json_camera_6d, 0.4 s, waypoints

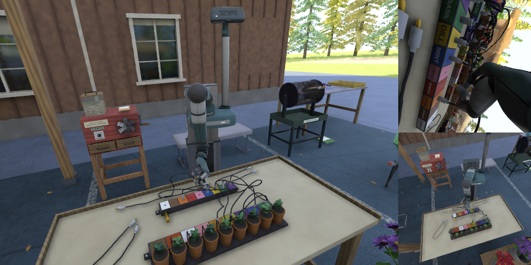R -26 261 1013, -63 67 -40, 69 24 -69, 2, tips 18 34 106, 19 57 108, 7 46 62. Base. Camera 712, -5 -93 -37
{"arm": {"position": [-0.026, 0.261, 1.013], "rotation": [0.366, 0.702, 0.610, 0.689, 0.236, -0.685], "gripper": 0.002, "thumb": [0.018, 0.034, 0.106], "index": [0.019, 0.057, 0.108], "middle": [0.007, 0.046, 0.062]}, "base": [0.000, 0.000, 0.000]}

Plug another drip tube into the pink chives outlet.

{"arm": {"position": [-0.018, 0.285, 1.012], "rotation": [0.361, 0.700, 0.616, 0.702, 0.231, -0.674], "gripper": 0.000, "thumb": [0.019, 0.055, 0.095], "index": [0.024, 0.036, 0.092], "middle": [0.007, 0.046, 0.062]}, "base": [0.000, 0.000, 0.000]}
